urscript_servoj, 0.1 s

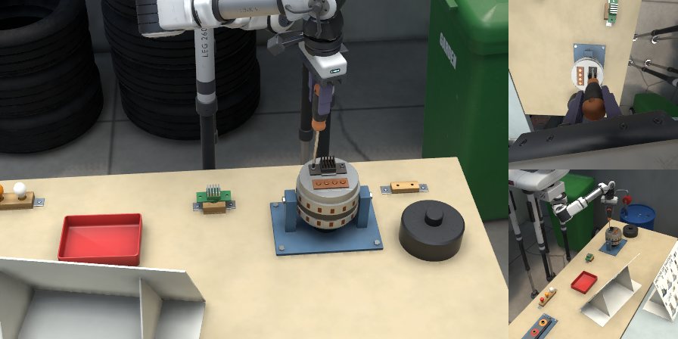R joints 50 110 -64 104 117 -108 -42, 657 52 317, 0 0 -100, -96 -27 0, 31. Torso joints 655. Base. Camera 1876 -158 1261, -74 5 -67, 8 100 0
servoj([0.8746, 1.9161, -1.1192, 1.8235, 2.0432, -1.8849, -0.7396])
rq_move(182)
set_torso([0.655])
set_base([0.000, 0.000, 0.0000])

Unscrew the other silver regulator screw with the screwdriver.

servoj([0.8773, 1.8928, -1.1033, 1.8441, 2.0293, -1.8936, -1.2475])
rq_move(205)
set_torso([0.656])
